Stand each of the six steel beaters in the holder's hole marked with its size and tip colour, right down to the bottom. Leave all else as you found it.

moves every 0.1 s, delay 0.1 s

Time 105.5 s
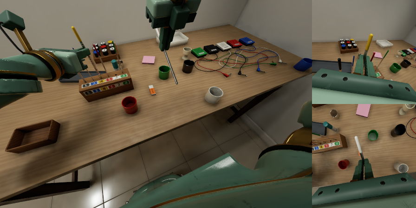C555 R505544334490597524591500541006e583500314 L438546339513526596599500487007e378549241

L500509499
L501511499
L501514499
L501516499
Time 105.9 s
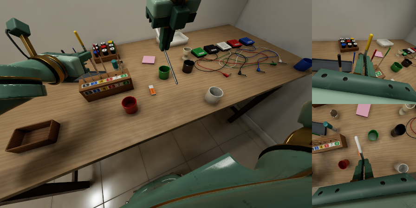C555 R505544334490597524591500541006e583500314 L438550339513526596599500487007e378552240

L500515499
L500514499
L500512499
L500510499
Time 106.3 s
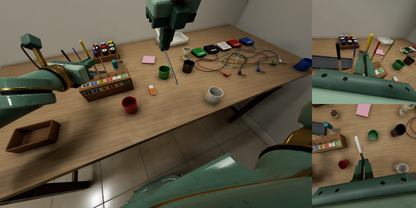C555 R505544334490597524591500541006e583500314 L439556339513526596599500487007e379556239

L500508499
L500506499e500501499
Le500499499
L501501499
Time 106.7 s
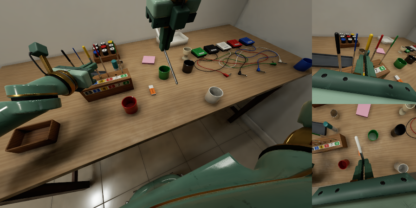C555 R505544334490597524591500541006e583500314 L438560340512526596599500487007e379558238

hold
hold
L501501499500500500510
L501501499500500500507
